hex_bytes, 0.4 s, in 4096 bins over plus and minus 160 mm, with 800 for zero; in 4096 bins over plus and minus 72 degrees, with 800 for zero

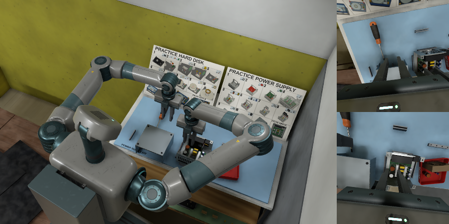R 152 1375 923, 1 100 0, 92 -1 -39, 30. L 45 1353 1055, 0 100 0, 92 0 -40, 32. Base. Camera 1496, 3 78 63, 100 -4 0

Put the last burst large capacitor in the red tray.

8028049D68047FD7FFBE87FE8047FF800800800C0D800800800
